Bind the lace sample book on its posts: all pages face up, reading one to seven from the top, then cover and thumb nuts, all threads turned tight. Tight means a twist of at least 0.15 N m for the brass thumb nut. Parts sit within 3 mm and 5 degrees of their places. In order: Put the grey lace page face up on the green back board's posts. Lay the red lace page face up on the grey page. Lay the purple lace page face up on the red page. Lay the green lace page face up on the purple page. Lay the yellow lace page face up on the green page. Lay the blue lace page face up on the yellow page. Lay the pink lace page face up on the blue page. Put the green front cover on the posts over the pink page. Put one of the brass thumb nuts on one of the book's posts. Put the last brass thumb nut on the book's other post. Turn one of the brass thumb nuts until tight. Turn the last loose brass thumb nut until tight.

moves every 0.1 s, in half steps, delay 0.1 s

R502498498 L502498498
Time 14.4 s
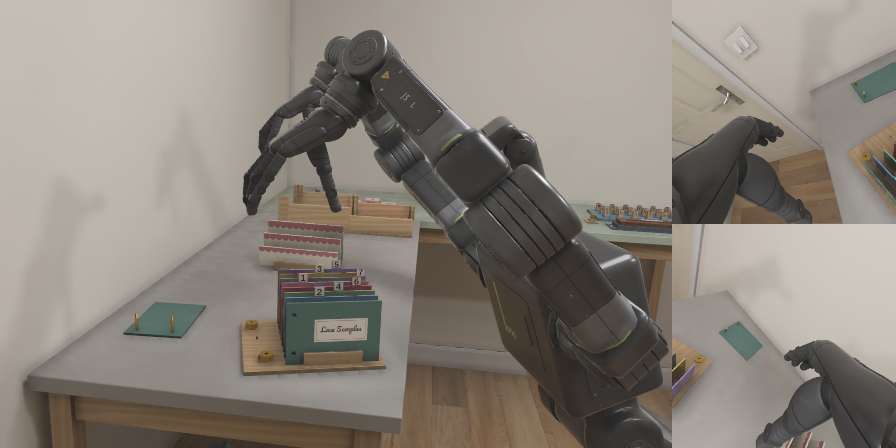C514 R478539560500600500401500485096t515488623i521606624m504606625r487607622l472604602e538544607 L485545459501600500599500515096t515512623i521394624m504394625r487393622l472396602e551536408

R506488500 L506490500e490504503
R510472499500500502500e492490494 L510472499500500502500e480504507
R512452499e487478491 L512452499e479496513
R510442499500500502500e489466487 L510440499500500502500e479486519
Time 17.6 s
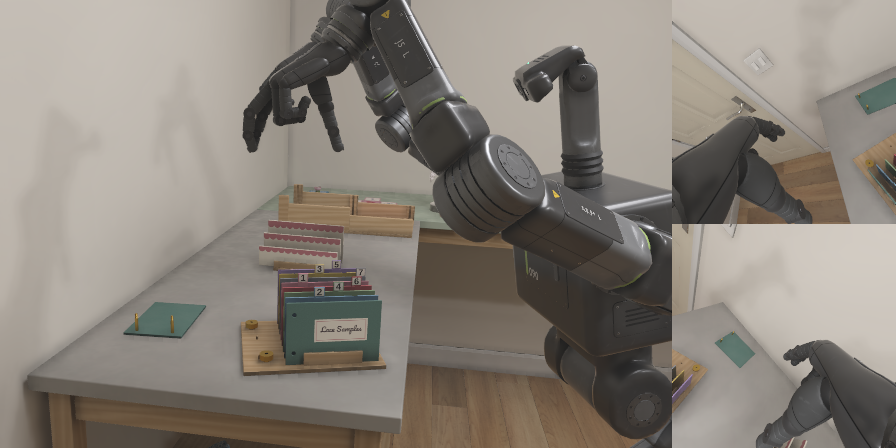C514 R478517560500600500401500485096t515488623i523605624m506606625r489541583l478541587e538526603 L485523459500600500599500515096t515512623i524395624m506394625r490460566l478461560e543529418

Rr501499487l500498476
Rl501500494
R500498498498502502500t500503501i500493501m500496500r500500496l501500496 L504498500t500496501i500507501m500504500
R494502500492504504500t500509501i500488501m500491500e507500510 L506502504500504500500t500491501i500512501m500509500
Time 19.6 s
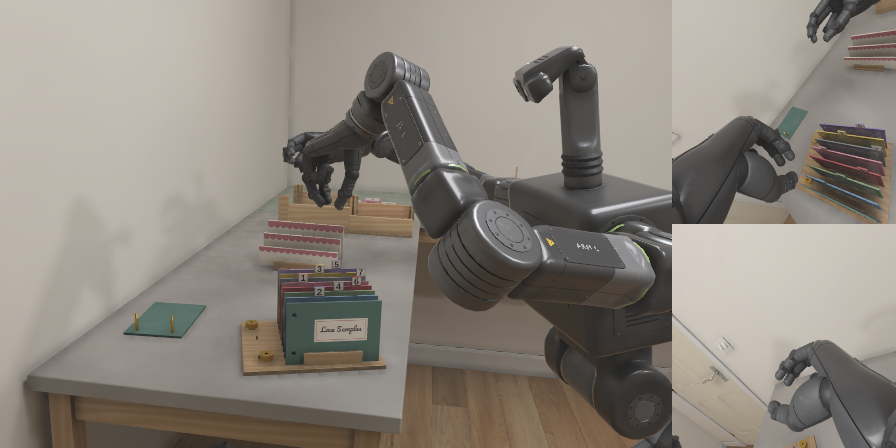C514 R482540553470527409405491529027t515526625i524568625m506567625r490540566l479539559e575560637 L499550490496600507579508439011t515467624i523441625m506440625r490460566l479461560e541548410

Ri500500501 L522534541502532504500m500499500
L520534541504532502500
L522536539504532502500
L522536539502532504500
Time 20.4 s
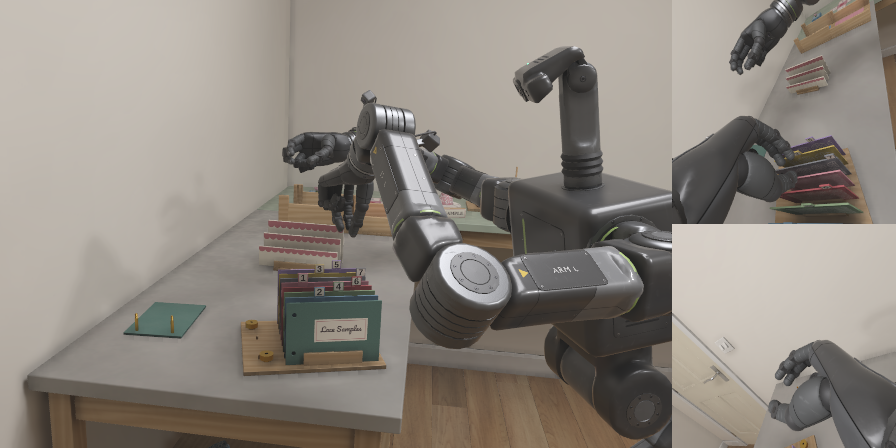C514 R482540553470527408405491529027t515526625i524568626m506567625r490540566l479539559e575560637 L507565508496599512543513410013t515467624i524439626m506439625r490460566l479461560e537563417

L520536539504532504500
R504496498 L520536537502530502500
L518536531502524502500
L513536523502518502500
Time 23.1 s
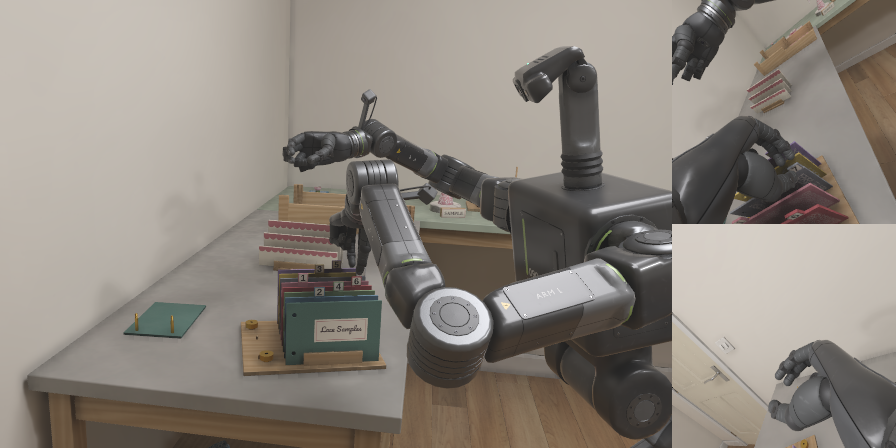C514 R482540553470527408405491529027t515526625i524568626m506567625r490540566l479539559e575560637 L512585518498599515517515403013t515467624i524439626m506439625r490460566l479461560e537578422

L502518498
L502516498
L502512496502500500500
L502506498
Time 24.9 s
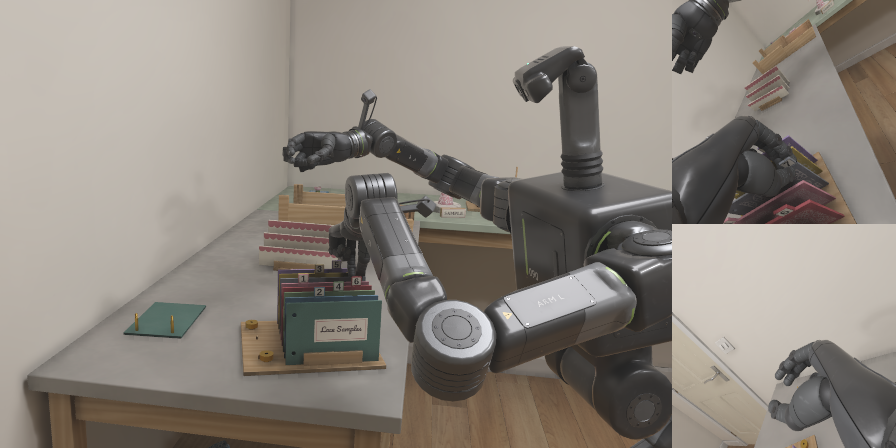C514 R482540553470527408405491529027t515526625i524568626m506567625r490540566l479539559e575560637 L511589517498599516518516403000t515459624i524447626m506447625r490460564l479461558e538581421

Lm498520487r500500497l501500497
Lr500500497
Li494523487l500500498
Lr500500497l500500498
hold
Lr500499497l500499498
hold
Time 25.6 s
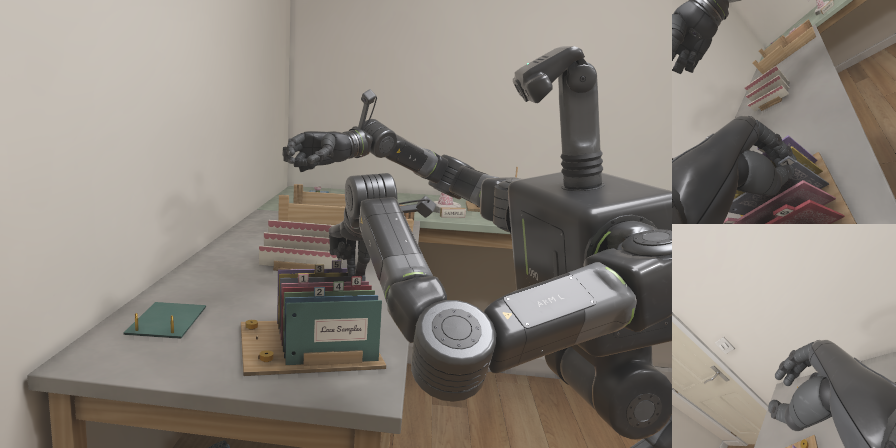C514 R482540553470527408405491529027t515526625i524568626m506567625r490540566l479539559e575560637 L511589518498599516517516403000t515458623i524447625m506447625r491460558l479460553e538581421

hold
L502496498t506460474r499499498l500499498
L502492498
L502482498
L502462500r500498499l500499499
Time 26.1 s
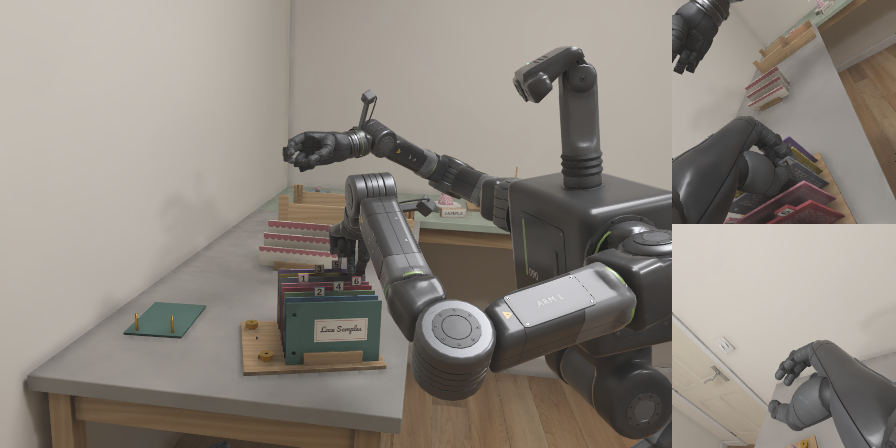C514 R482540553470527408405491529027t515526625i524568626m506567625r490540566l479539559e575560637 L511588517498599516518516403000t515458623i524447625m506447625r490459556l478459551e537580421

L502436498e488454509
L502410498
L502392498
L498386500502496500500
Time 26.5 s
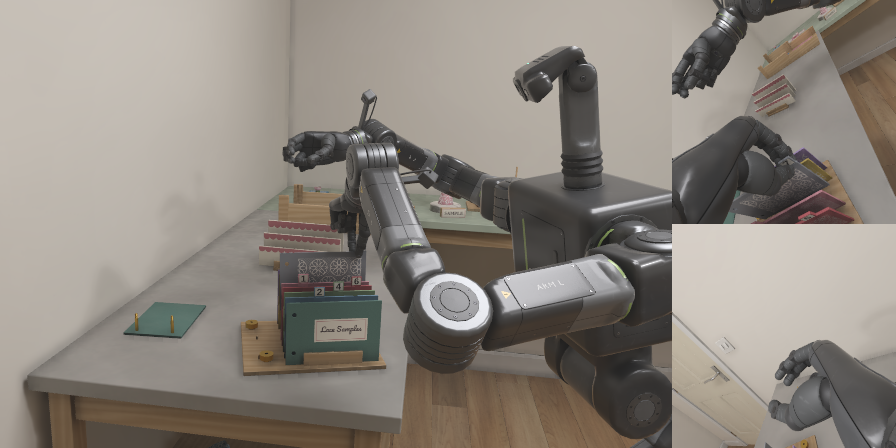C514 R482540553470527408405491529027t515526625i524568626m506567625r490540566l479539559e575560637 L511571517498599516517516403000t515458623i524447625m506447625r490457556l478458551e535569423

L488388501504488498500
L470394504512472491500
L450404507519456487500
L433416512525440483500
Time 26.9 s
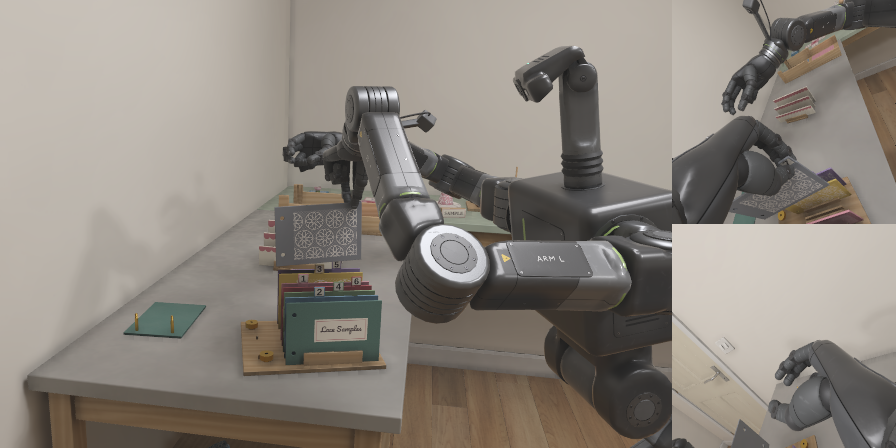C514 R482540553470527408405491529027t515526625i524568626m506567625r490540566l479539559e575560637 L505550519500597523536521409000t515458623i524447625m506447625r490457556l478458551e533556427

L419422515529430478500
L415428515531426476500e503452518
L417430515533426478500
L421432512531428480500
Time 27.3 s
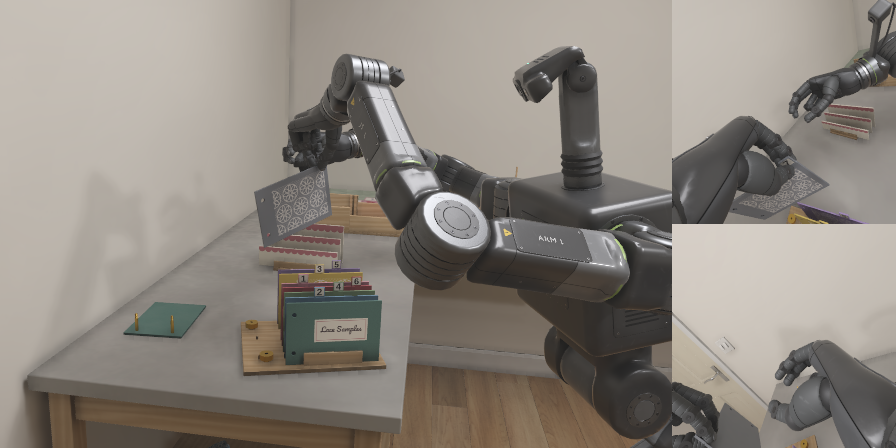C514 R482540553470527408405491529027t515526625i524568626m506567625r490540566l479539559e575560637 L487534523498590543579528445000t515458623i524447625m506447625r490457556l478458551e534546431

L435442512525440483500
L452458509517456489500
L472474504512470493500
L488488501
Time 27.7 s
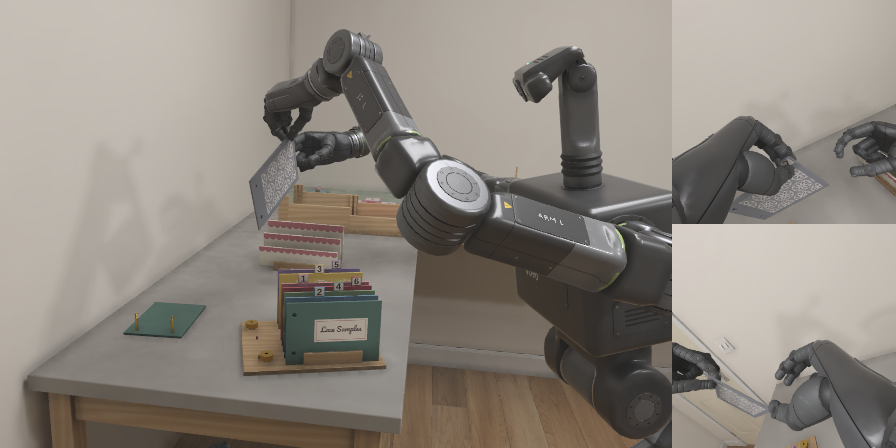C514 R482540553470527408405491529027t515526625i524568626m506567625r490540566l479539559e575560637 L476525525491584553595524478000t515458623i524447625m506447625r490457556l478458551e534539438

Lt507460475i494524487
hold
hold
R501502488498500502500t500504500i500495500m500496500
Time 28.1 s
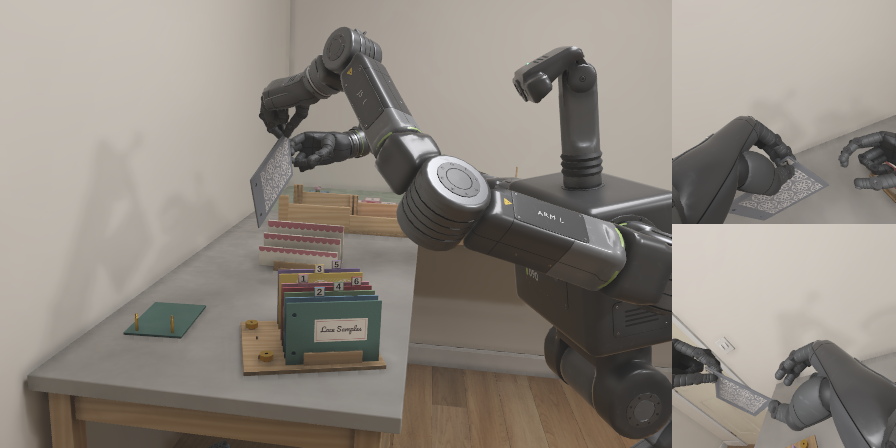C514 R482540553470527408405491529027t515526625i524568626m506567625r490540566l479539559e575560637 L476525525490584554595524480000t515458623i523447625m506447625r490457556l478458551e534538438

R497510476494502504500t500506500i500494500m500495500
R490516461492502504500i500494500m500495500 L502498496
R487516453492502502500t500505500i500494500m500495500
R487512451494502502500t500505500i500494500m500495500
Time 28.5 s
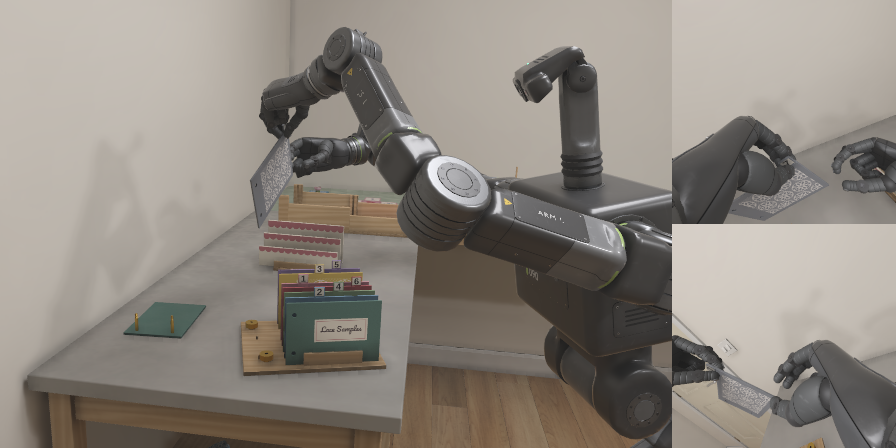C514 R480543546468522408405490530015t515532625i524561626m506562625r490540566l479539559e570561636 L475525525490584554595524480000t515458623i523447625m506447625r490457556l478458551e534538438

R490508457t500505500i500493500m500495500
R492504468t500505500i500493500m500494500
R497502480t500505500i500493500m500494500
R499500490t500505500m500494500
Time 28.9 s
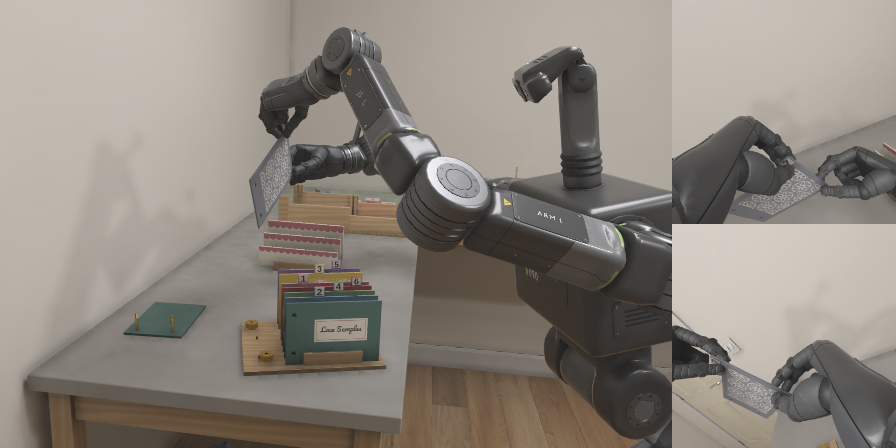C514 R478544540468521408405490531002t515537625i524554626m506555626r490540566l479539559e564562634 L475525525490584554595524480000t515458623i523447625m506447625r490457556l478458551e534538438

Rt500502500m500497500
Rt502518493i497489496m499493496r500501499
Rt504534482i494482491m498486490r500500497l500500498
Rt507544472i492476487m498480486l501500497
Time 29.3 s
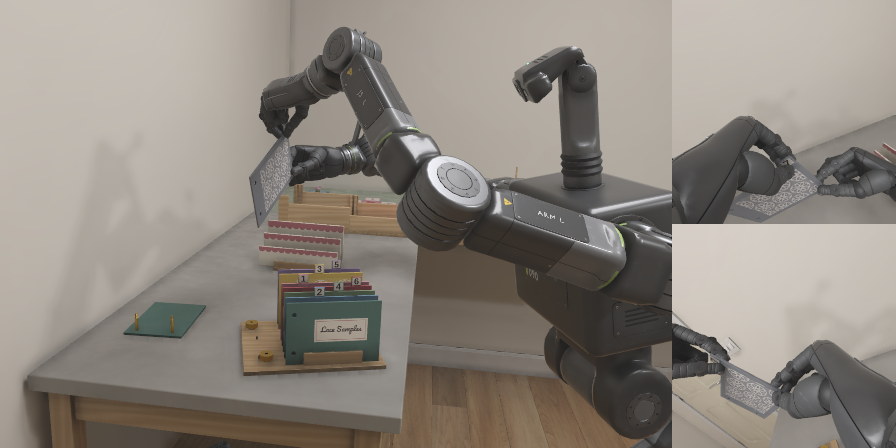C514 R478544539468521408405490531000t516540624i525552626m507552625r490540565l479539559e564562634 L475525525490584554595524480000t515458623i523447625m506447624r490457556l478458551e535538438

Rr500500497
Rt506543472i489476487m496481488r500500497l501501497
Ri491475487r500500497
Rm498480488r500500497l500500498
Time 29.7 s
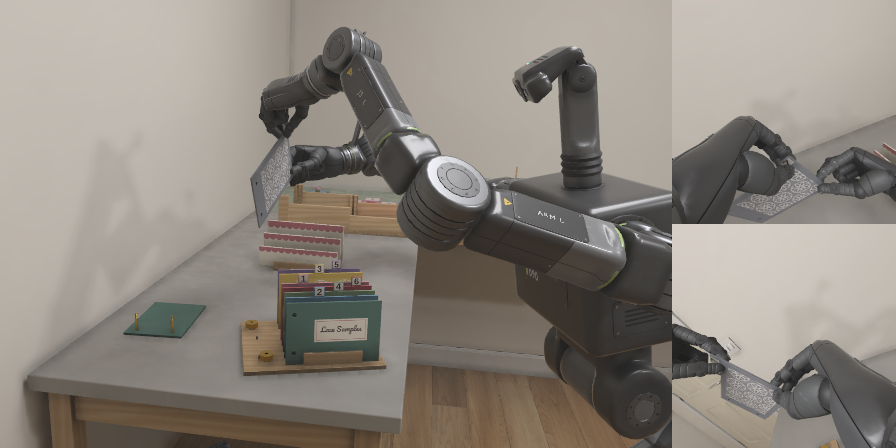C514 R478544539468521408405490531000t516541624i525552626m506552624r490540561l479540555e564562634 L475525525490584554595524480000t515458623i523447625m506447624r490457556l478458551e535538438

Rr500500497l500500498 Lt506461476
hold
Rt507542473i492474486m498480487r500501497l500501498 Lt503478490i497513494m499511494
Lt501500500i500501500m500501500
Lt500501500i500499500m500499500
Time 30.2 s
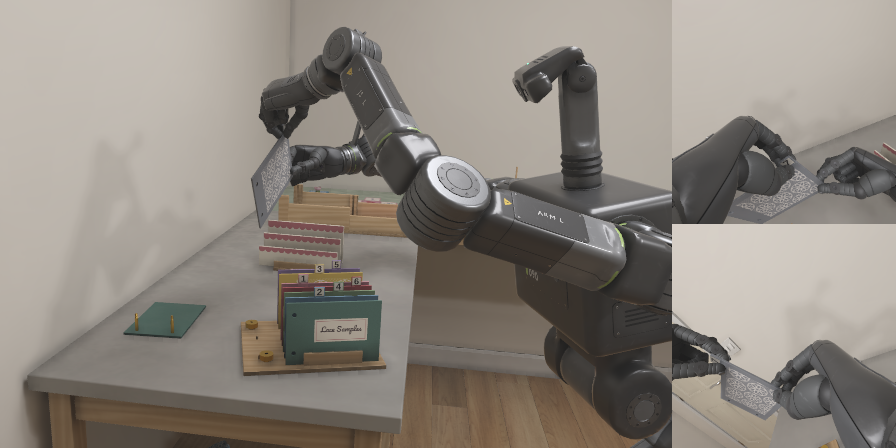C514 R478544539467521408405490531000t515541624i524552626m506552625r491540558l479540553e564562634 L475525525490584554595524480000t515459624i523447626m505447624r490457556l478458551e535538438

Lt500501500i500498500m501498500
Rr499501499l500501499 Lt500501500i500498500m500498500
Lt500501500i500497500m500497500
Lt500505500i500494500m500495500r500501504l500501503
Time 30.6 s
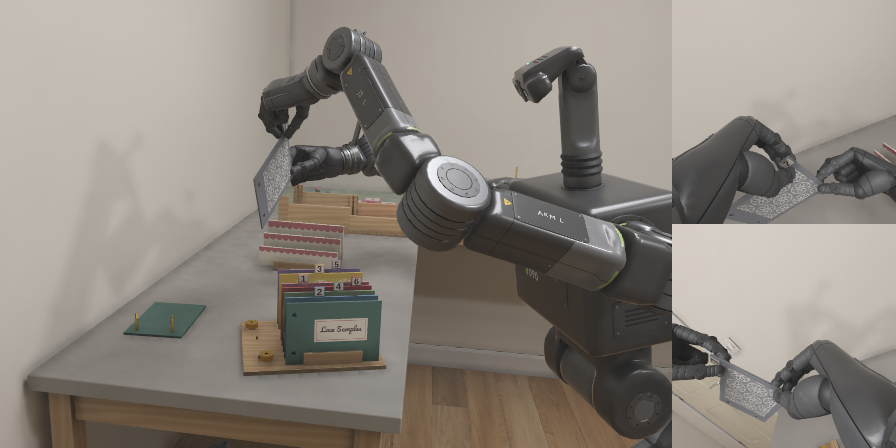C514 R478544539468521408405490531000t515541624i525552626m506552625r490541557l478541552e564562634 L475525525490584554595524480002t515462624i523444626m506445625r490457556l478458551e535538438

Rr500502499 Lt501506500
Lt501506500i500497500r500502507l501502506
Lt500502500l500501503
R502498500 L502494496r500500504
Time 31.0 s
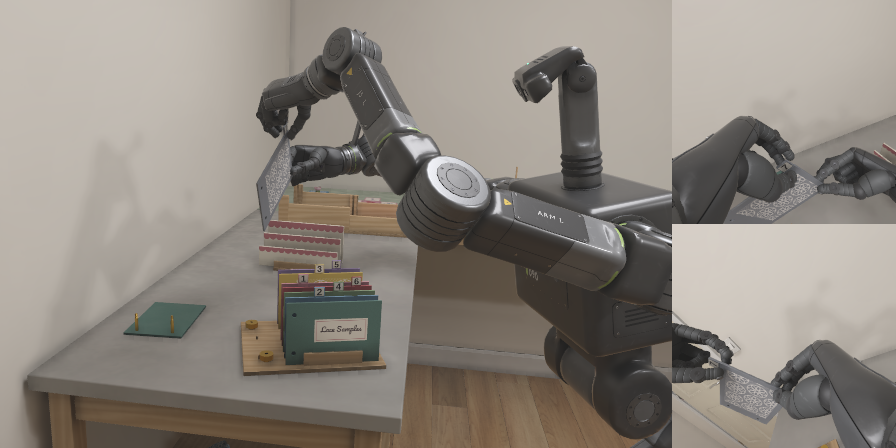C514 R478544539468521408405490531000t515541624i524552626m506552625r490543556l478541551e564562633 L475525525490584554595524480013t515468624i523439626m506440625r490459561l478460555e534538438

R504502502 L502486492t500499500r500500502l500500502
R502512506500500498500 L503478488r500500502
R501520510500500496500 L503472482
R489530511495504488500 L507482478498506502500r500500502l500500502
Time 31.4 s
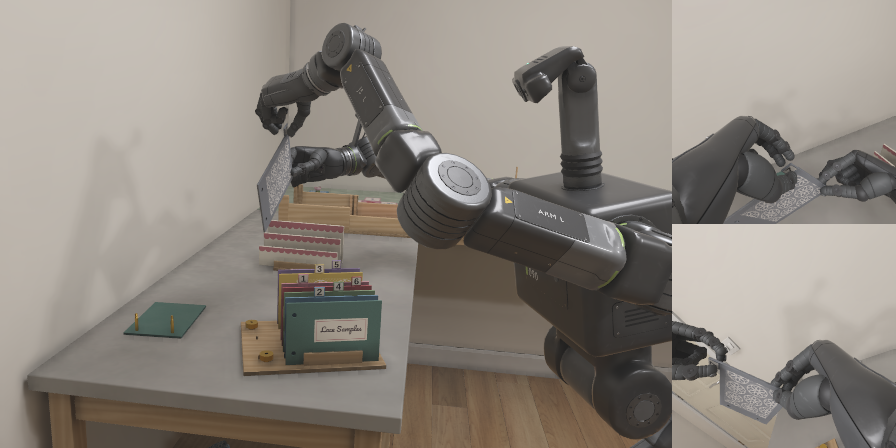C514 R478546540468521408405491531000t515541624i524552626m506552625r490543556l478541551e565562634 L475522524490584554595524480013t515467624i523440626m506440625r490459564l478460558e535536438

R475540511489506475500 L517504477494514504500r500501501
R454550509484510457500 L533538476488528509500
R434556506479516441500e451502479 L549568473483542513500l501501501
R422562502474518431500 L560590471479552517500e497570442
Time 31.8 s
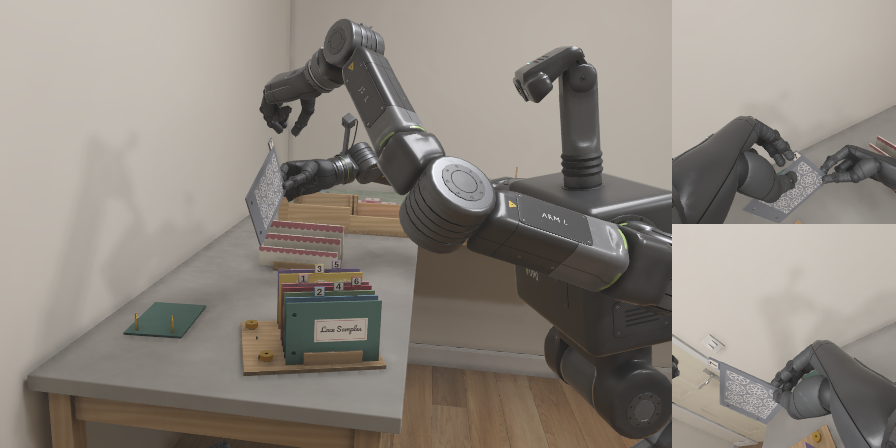C514 R471556543468520408408515536000t515541624i524552626m506552625r490543556l478541551e560563632 L480526519493586550590527465013t515467624i523440626m506440625r490460566l478460559e534543431

R418562503472520425500 L566602468477556517500e503574440
R418562503472520425500 L570604468475558517500
R418562505472520425500i491473485 L572606468475560517500
R418562505470520426500 L570604468475560517500
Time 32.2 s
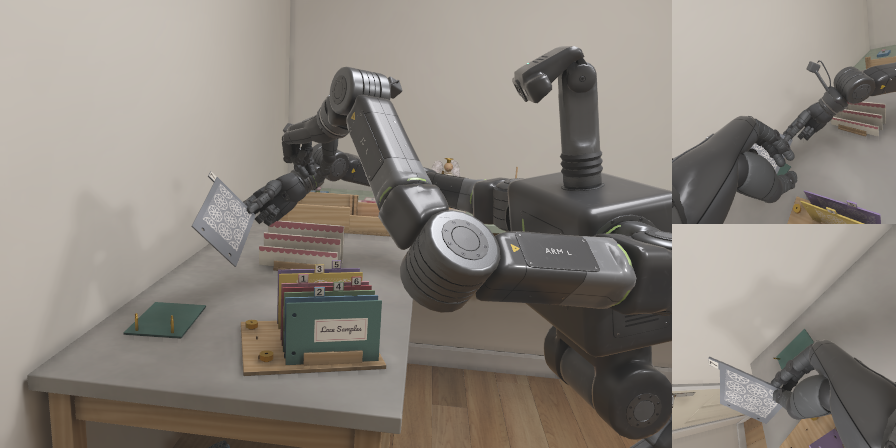C514 R453570544466520408436566539000t515541624i524552626m506552625r490543556l478541551e545564622 L493548513499593536565528429013t515467624i523440626m506440625r490460566l479461560e536558420

R416564505470520426500 L570606468475558517500
R422564502474518429500 L565600472477552517500
R434564504479516439500 L555592477483544513500
R452562503484512457500 L539578484486532509500
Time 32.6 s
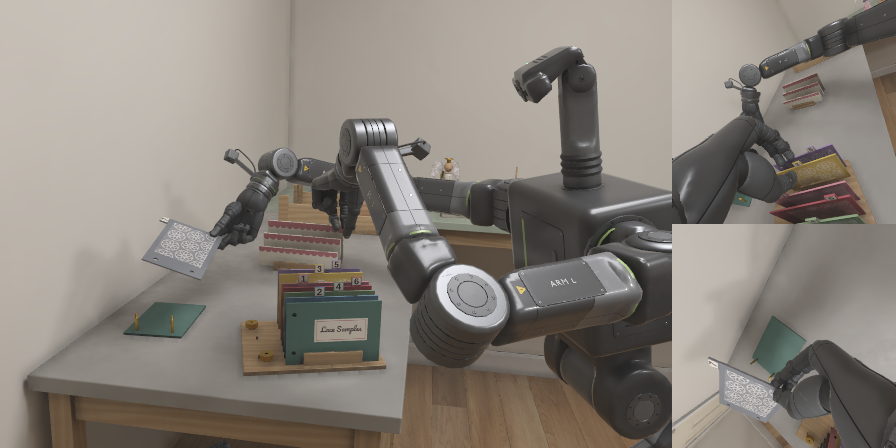C514 R436584544465520409483595527000t515541624i525552626m506552625r490543556l478541551e529566605 L507569506498598520529520407013t515467624i523440626m506440625r490460566l479461560e539571413

R472560504491510474500 L524564491492518504500
R488548503495506488500 L512546495496508502500
R498534502 L506528498
R500518500 L502512498
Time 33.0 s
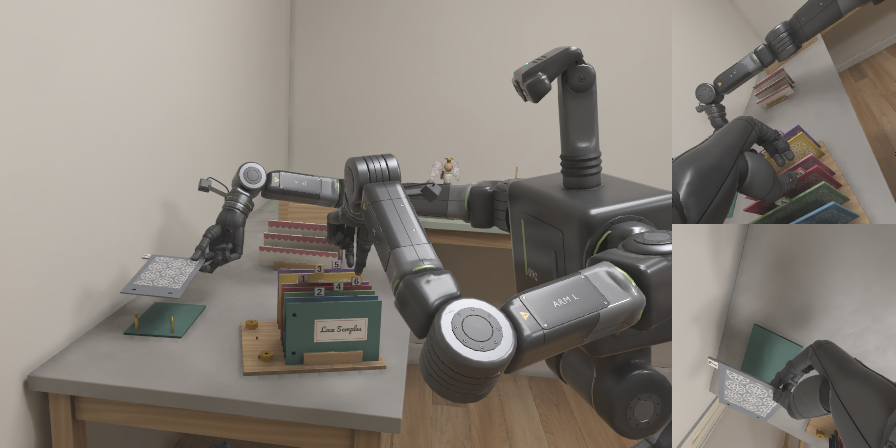C514 R430595545463520409501598521000t515541624i525552626m506552625r490543556l478541551e525569599 L511582504497599516517516403013t515467624i523440626m506440625r490460566l479461560e541577412

L502504498
hold
hold
hold
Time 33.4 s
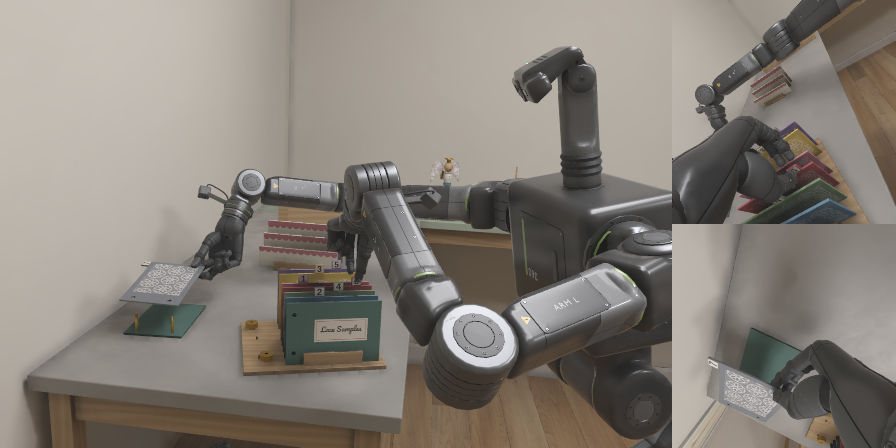C514 R430597545463520409501598522000t515541624i525552626m506552625r490543556l478541551e525570599 L511583504497599516517516403013t515467624i523440626m506440625r490460566l479461560e541578412

R502506504502500498500 L502504500
R502514506502498496500 L502512500
R502520508502498496500i491473485m498481488 L502520500
R502518506502498496500 L502522500500500498500
R502510504 L502520500
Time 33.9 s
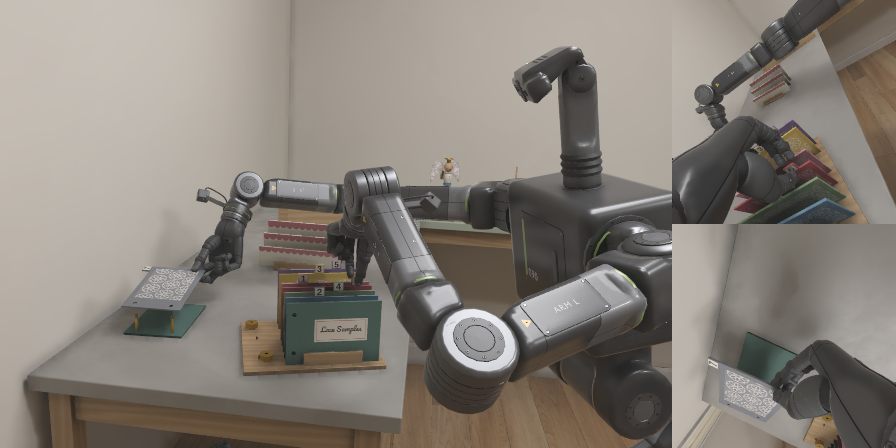C514 R430601546464522409504597523000t515541624i525552626m506552625r490543556l478541551e524571598 L511586505497599516517516403013t515467624i523440626m506440625r490460566l479461560e541580411

L502516498
L502508498
hold
hold
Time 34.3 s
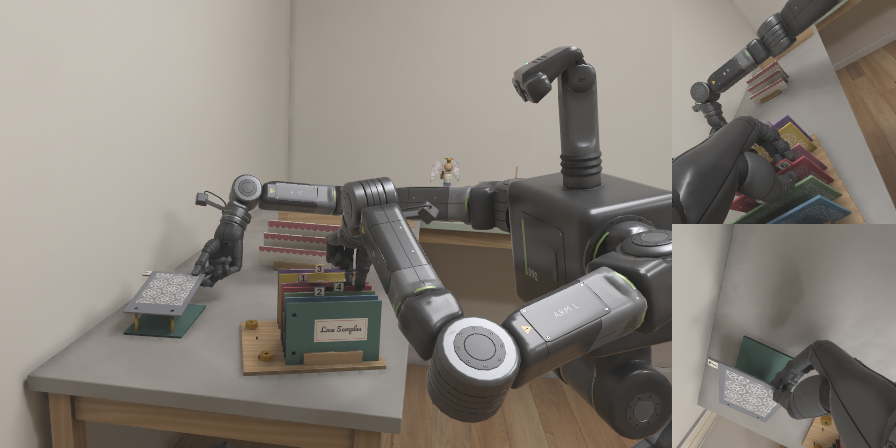C514 R430602547465523409504597523000t515541624i524552626m506552625r490543556l478541551e524571597 L511589505498599515518516403013t515467624i523440626m506440625r490460566l479461560e542582411

hold
hold
R502502500
R502506500
